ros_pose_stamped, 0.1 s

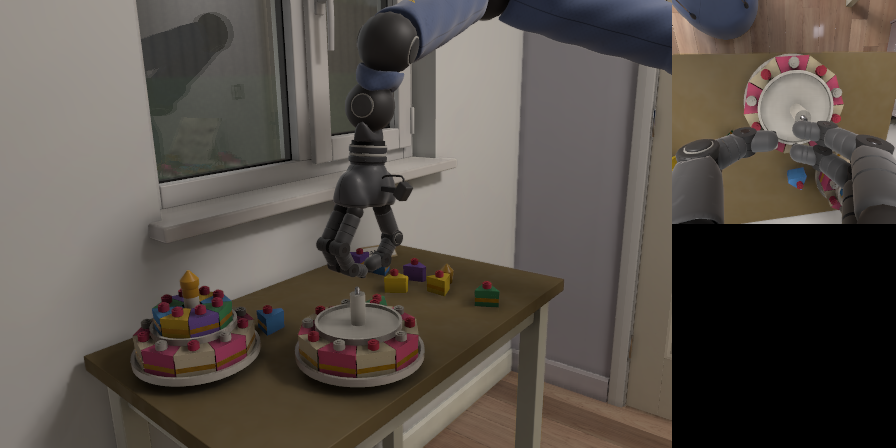R 755 -32 142, 6 8 -99, 58 81 10, 14, tips 0 -18 157, 15 19 159, -15 18 159. Base. Camera 595 791 441, 23 -94 -25, -97 -23 -4
pose: {position: {x: 0.7551, y: -0.0320, z: 0.1415}, orientation: {x: 0.306, y: 0.951, z: 0.048, w: 0.015}}
gripper: {position: 0.0144}
thumb: {thumb_x: 0.0000, thumb_y: -0.0183, thumb_z: 0.1568}
index: {index_x: 0.0152, index_y: 0.0187, index_z: 0.1589}
middle: {middle_x: -0.0152, middle_y: 0.0184, middle_z: 0.1589}
base: {forward: 0.0000, left: 0.0000, turn_left: 0.000}

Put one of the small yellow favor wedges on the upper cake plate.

pose: {position: {x: 0.7533, y: -0.0840, z: 0.1366}, orientation: {x: 0.270, y: 0.962, z: 0.045, w: 0.012}}
gripper: {position: 0.0194}
thumb: {thumb_x: 0.0000, thumb_y: -0.0220, thumb_z: 0.1589}
index: {index_x: 0.0152, index_y: 0.0199, index_z: 0.1599}
middle: {middle_x: -0.0152, middle_y: 0.0199, middle_z: 0.1601}
base: {forward: 0.0001, left: 0.0000, turn_left: 0.000}
